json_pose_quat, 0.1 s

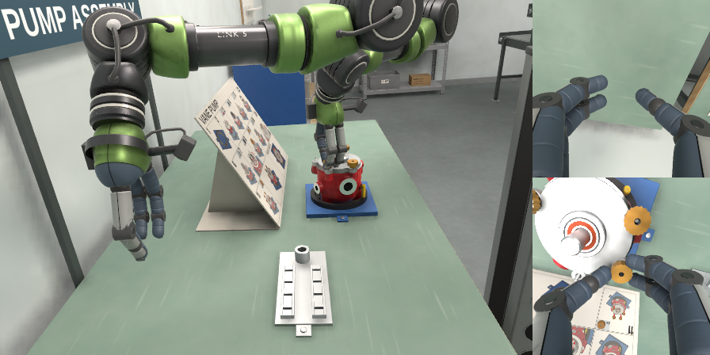R 374 139 978, 1 1 -100, -50 87 1, 15, tips 0 -18 144, 12 13 145, -12 14 146. L 560 586 1053, 0 0 -100, -27 96 0, 30, tips 0 24 145, 12 -23 147, -12 -23 146. Base. Camera 280 959 1319, 26 -87 -41, -97 -24 -9
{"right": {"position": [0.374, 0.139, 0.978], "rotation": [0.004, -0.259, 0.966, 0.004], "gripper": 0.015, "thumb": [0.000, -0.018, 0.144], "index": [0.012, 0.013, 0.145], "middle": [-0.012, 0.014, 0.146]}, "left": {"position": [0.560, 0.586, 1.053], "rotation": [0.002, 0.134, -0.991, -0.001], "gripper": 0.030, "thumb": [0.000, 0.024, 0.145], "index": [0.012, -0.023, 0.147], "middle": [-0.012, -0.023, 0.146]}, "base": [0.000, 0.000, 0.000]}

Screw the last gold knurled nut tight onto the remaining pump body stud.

{"right": {"rotation": [-0.001, -0.470, 0.883, 0.002], "gripper": 0.018, "thumb": [0.000, -0.020, 0.144], "index": [0.012, 0.015, 0.145], "middle": [-0.012, 0.016, 0.146]}}
